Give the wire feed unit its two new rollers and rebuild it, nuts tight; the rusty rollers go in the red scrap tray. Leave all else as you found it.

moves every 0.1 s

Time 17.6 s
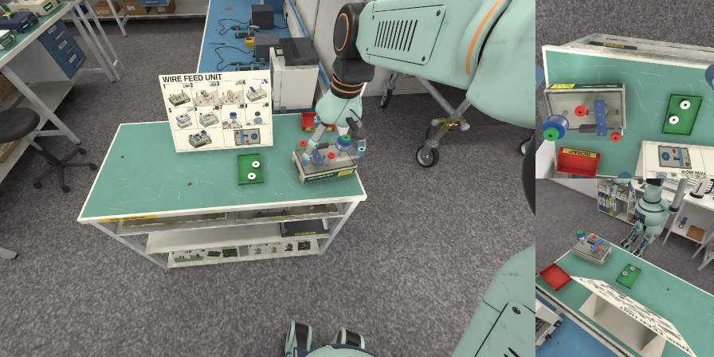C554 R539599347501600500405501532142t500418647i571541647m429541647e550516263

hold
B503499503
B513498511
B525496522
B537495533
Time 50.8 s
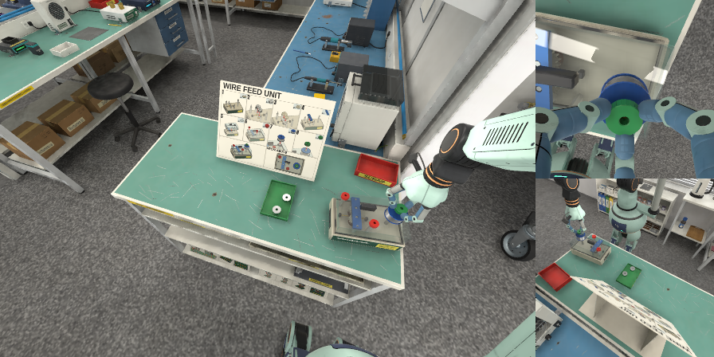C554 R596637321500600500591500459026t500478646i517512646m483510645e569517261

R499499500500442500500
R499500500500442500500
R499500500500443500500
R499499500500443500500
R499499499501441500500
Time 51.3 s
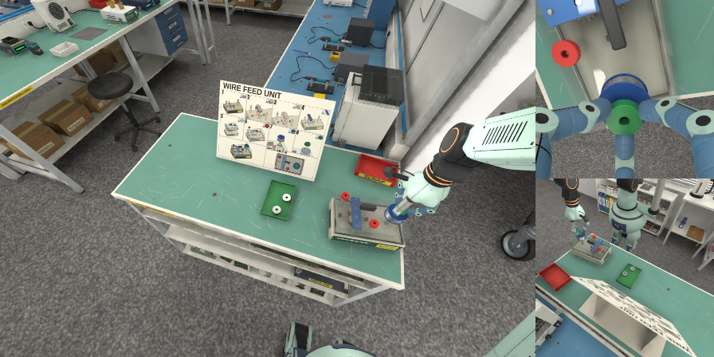C554 R596637321500600500578500563026t500478646i517512646m482510645e569517262

R499500499501442500500
R499500499500442499500
R499499499500442499500
R499499499500442500500
R499500499500442500500
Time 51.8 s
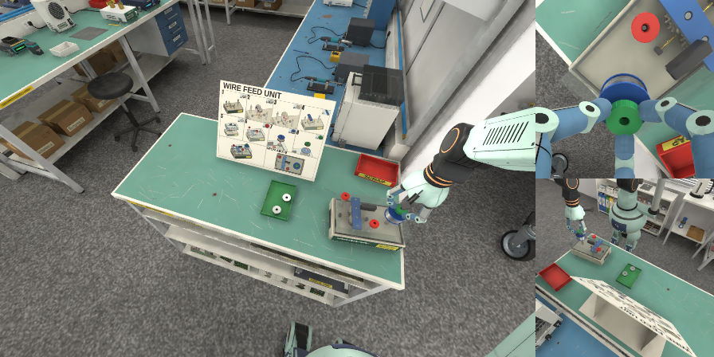C554 R596637321500600500479500598026t500479645i517512646m482510645e569517261

R499500499500442499500
R500499499500441499500
R500499499500442500500i487489493m516493493
R500500499500443500500
R500500499500442499500
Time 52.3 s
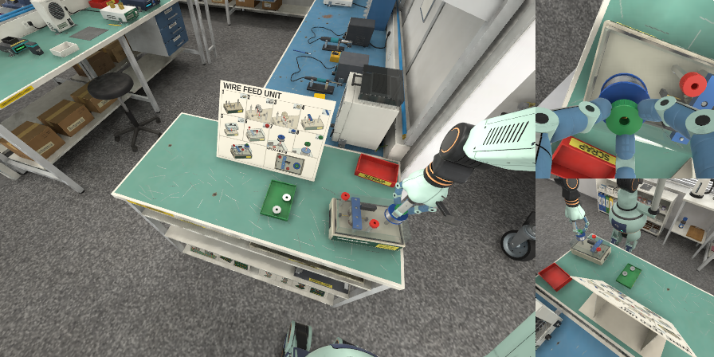C554 R596637321500600500403500526026t500478646i517511646m483511645e569517261

R500500499500442499500
R500500499500442500500
R500500499500441500500i485491492m514492493
R500500500500442499500
R500500500500456499500
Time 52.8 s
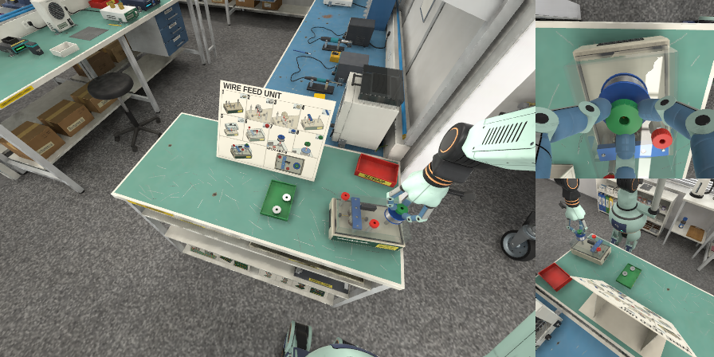C554 R596637321500600500431500427026t500478646i518511646m483510645e569517261

R500499500500479500500
hold
R501500500t500509496i487492493m512493494
Rt500507498i490494495m509495496
R500500500
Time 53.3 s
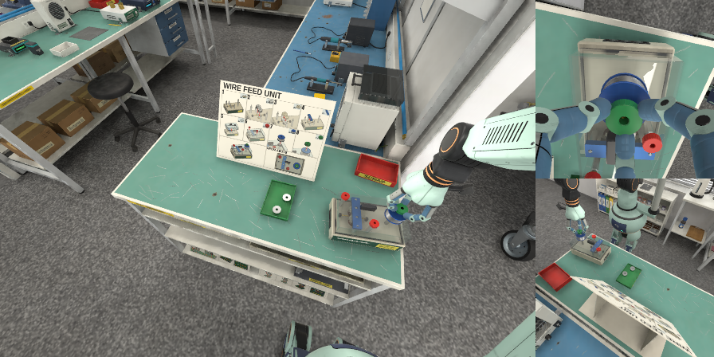C554 R596637321500600500440500420026t500478646i517511646m483510646e569517261

R500498500
R500497500t500507497
R500496500
R500494500
R500494500
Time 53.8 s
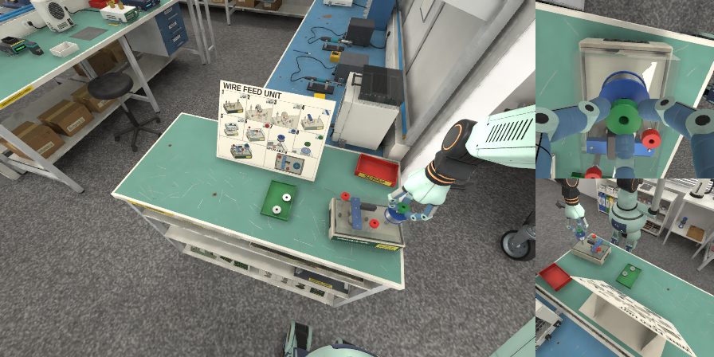C554 R596635321500600500439500420026t500478646i517511646m483510646e568516260

R500494500
R500494500
R500495500
R500497500
hold
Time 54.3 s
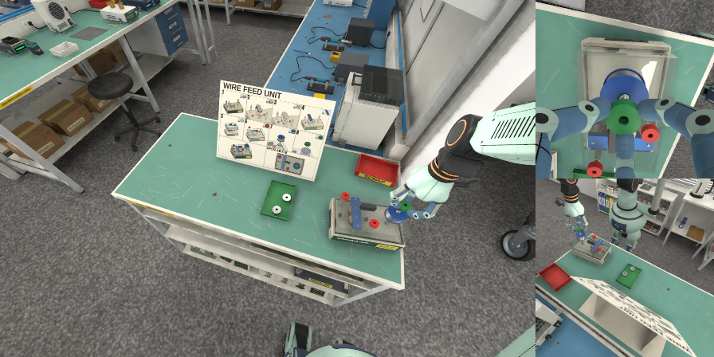C554 R596632321500600500439500420026t500478646i517511646m483510646e568516259

R500499500
hold
hold
hold
R497499506500503500500
R493498514500508500500
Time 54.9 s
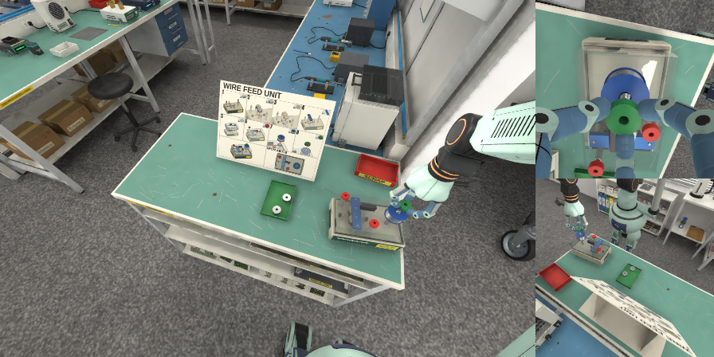C554 R596632322500600500438500422026t500478646i517511646m483510646e567516259

R489501525500514500500
R486505534500518500500
R483510540500520500500
R481514543500522501500
R480517544501523501500t500508496i489495495m510494495
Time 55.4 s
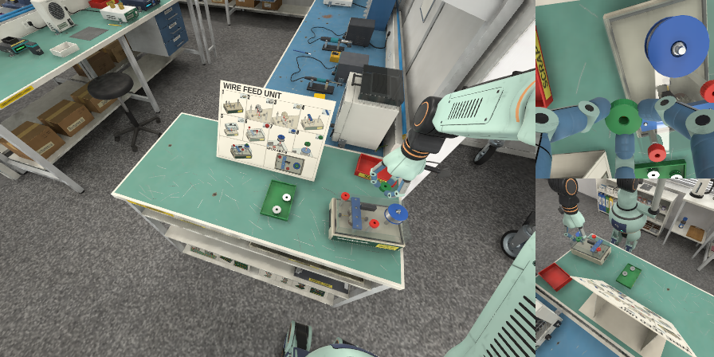C554 R588636341500600499415500447026t500478646i517511646m483510646e567524272

R480519543501522500500t500510496i487494494m512493494
R481522542501522500500t500511495i486493493m514493493
R483524541501522500500i485492492
R483528539501523500500
R484531536501522500500m515492493
